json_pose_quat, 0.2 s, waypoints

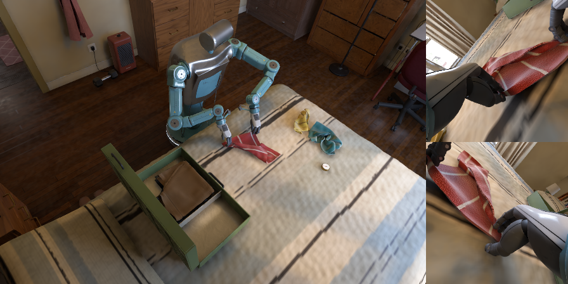R 540 -158 16, 5 -1 -100, 97 -25 5, 41, tips 15 18 124, 21 74 125, 4 75 125. L 612 30 41, 9 -3 -100, -93 34 -9, 0, tips 15 -37 125, 21 -52 126, 5 -51 126. Base. Camera 1235 -1018 1409, -42 45 -79, 66 75 7
{"right": {"position": [0.540, -0.158, 0.016], "rotation": [0.019, 0.790, 0.613, 0.014], "gripper": 0.041, "thumb": [0.015, 0.018, 0.124], "index": [0.021, 0.074, 0.125], "middle": [0.004, 0.075, 0.125]}, "left": {"position": [0.612, 0.030, 0.041], "rotation": [0.028, -0.571, 0.820, -0.038], "gripper": 0.000, "thumb": [0.015, -0.037, 0.125], "index": [0.021, -0.052, 0.126], "middle": [0.005, -0.051, 0.126]}, "base": [0.000, 0.000, 0.000]}

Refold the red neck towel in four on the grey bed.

{"right": {"position": [0.539, -0.158, 0.013], "rotation": [0.014, 0.790, 0.613, 0.009], "gripper": 0.042, "thumb": [0.015, 0.019, 0.125], "index": [0.020, 0.076, 0.126], "middle": [0.004, 0.076, 0.126]}, "left": {"thumb": [0.017, -0.056, 0.118], "index": [0.020, -0.039, 0.120], "middle": [0.005, -0.045, 0.123]}}
